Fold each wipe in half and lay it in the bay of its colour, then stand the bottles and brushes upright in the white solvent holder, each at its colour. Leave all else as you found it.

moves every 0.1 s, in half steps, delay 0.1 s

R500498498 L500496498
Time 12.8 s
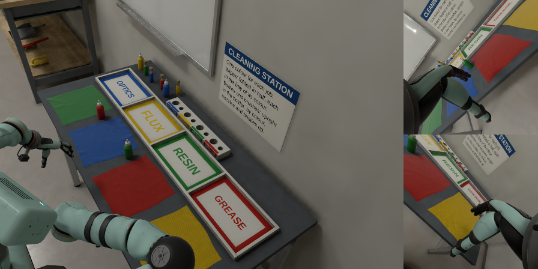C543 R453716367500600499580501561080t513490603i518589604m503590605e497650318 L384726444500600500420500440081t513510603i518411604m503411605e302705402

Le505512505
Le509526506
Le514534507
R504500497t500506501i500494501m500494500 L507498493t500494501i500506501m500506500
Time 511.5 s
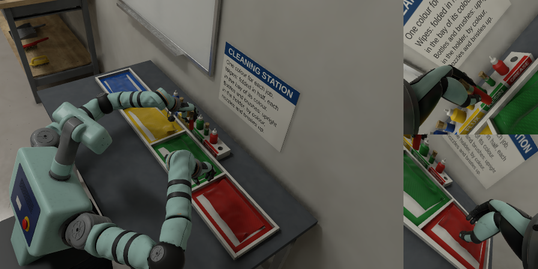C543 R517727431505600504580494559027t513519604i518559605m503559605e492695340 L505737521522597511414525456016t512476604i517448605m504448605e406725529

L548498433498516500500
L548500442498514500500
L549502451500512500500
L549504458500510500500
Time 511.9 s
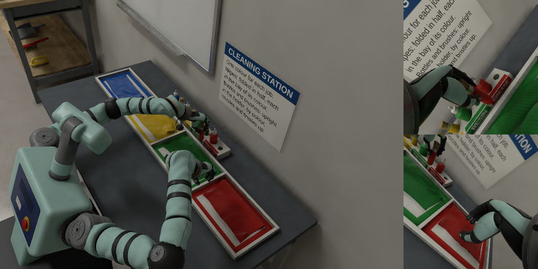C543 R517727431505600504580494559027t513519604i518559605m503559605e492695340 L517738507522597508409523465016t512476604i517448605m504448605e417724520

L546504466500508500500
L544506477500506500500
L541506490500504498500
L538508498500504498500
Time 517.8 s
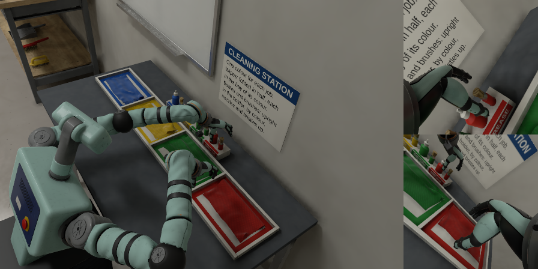C543 R516727430505600504580494559071t513498604i518582606m503581605e492696340 L535738502521598507407522471078t513506605i518415605m503415606e432720497

R496490499e505502505 L416456500497486505500e461488569
R494490499 L407468504497484507500
R493492497500500502500 L404476507498482509500
R495490497 L404478511498482509500
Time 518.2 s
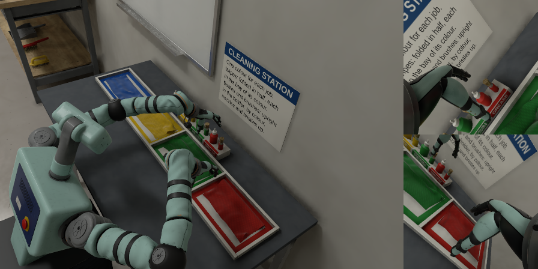C543 R516725430505600503580494559080t512490603i518588605m503589605e492696340 L519728502518598507410519461081t512510603i518411604m503411606e424717511

R497490496 L405482515498482509500
R495490497498500500500 L405484517496482509500
R495492497 L406484521496484509500
R496492499 L407484525497484507500
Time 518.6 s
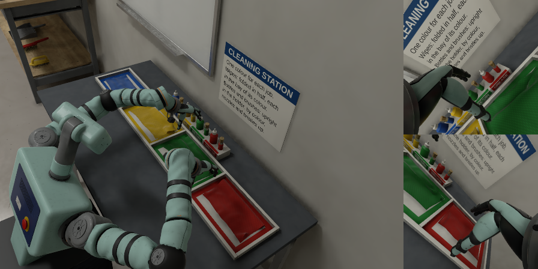C543 R515724429503600503580496560080t512490603i518589604m503589605e492696340 L499725504513599508416515449081t512510603i518411604m503411606e413714522

R496490499 L405486527497484507500
R495490497 L406488529495484507500
R495490497 L408488531495484505500
R495490497498500500500 L411490534495486505500
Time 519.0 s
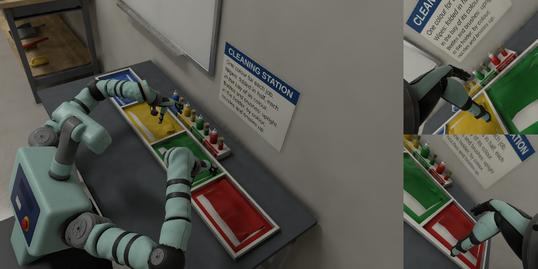C543 R515723429503600503580496560080t512490603i518589604m503589605e492696340 L478722510509599507422511439081t512510603i518411604m503411606e398709531

R495492497 L411492536497486505500
R496492499 L418494537497486505500
R495492497 L427496533497488505500
R495492497500500502500 L440496528497490505500
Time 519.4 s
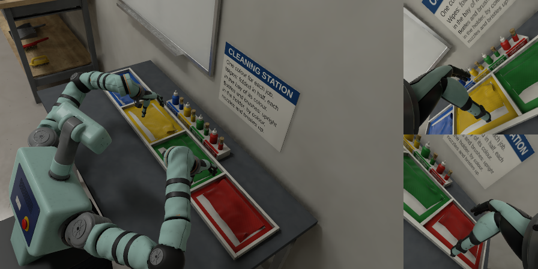C543 R514722428503600502580497560080t512490603i518589604m503589605e492696340 L460721518506600505429508430081t512510603i518411604m503411606e380705537

Re507506507 L450496524497492505500
R498496498 L461496520499494504500
R498496498 L472496514498496502500
L485498507
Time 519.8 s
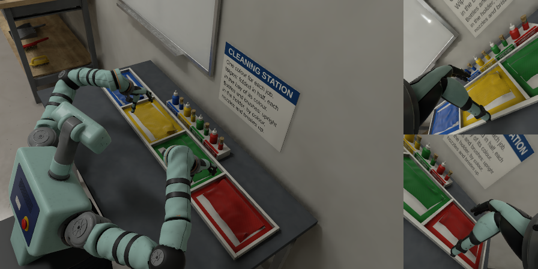C543 R514721428502600502580497560080t512490603i518589604m503589605e492696340 L449720523504600504433506426081t512510603i518411604m503411606e369704538

hold
hold
hold
hold
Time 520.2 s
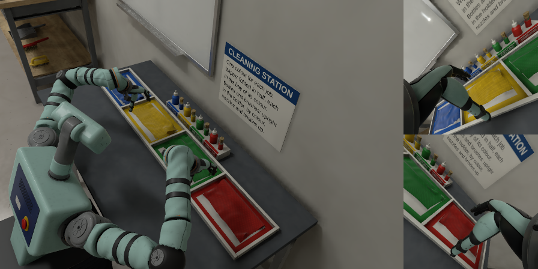C543 R514721428502600502580497560080t512490603i518589604m503589605e492696340 L447721525503600503433505426081t512510603i518411604m503411606e367704538

hold
L502496498
hold
hold
hold
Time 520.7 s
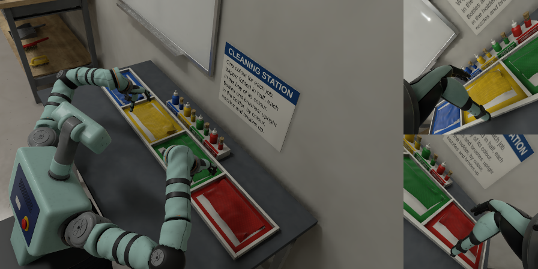C543 R514721428502600502580497560080t512490603i518589604m503589605e492696340 L447721524503600503433505426081t512510603i518411604m503411606e368704538

hold
hold
hold
hold
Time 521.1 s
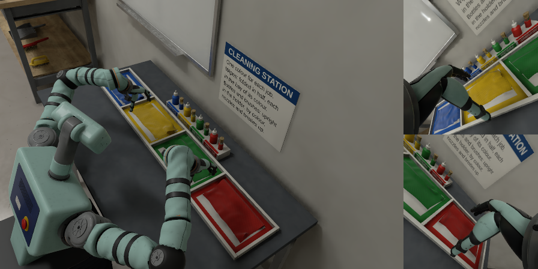C543 R514721428502600502580497560080t512490603i518589604m503589605e492696340 L447721524503600503433505426081t512510603i518411604m503411606e368704538

hold
hold
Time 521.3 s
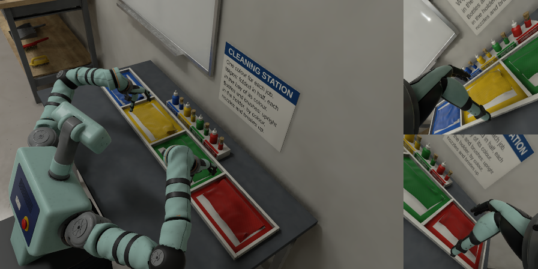C543 R514721428502600502580497560080t512490603i518589604m503589605e492696340 L447721524503600503433505426081t512510603i518411604m503411606e368704538

hold
hold
hold
hold
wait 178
done
